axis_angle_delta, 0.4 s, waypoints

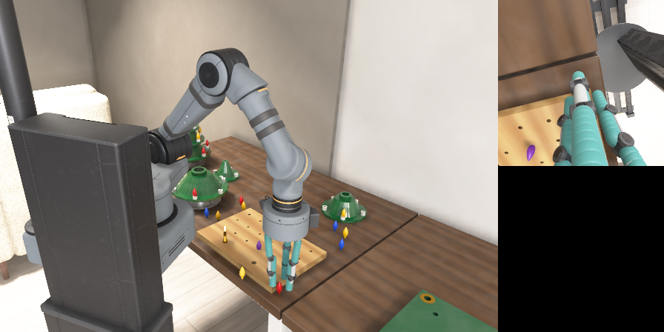R 116 -324 48, 0 0 -100, -100 -3 0, 30. Base. Camera -592 -503 664, 85 32 -41, 36 -93 1

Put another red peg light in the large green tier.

position: 0.0 0.0 -2.3; rotation: 0.55 -0.08 -0.83 0.1
base: 0.0 0.0 0.0
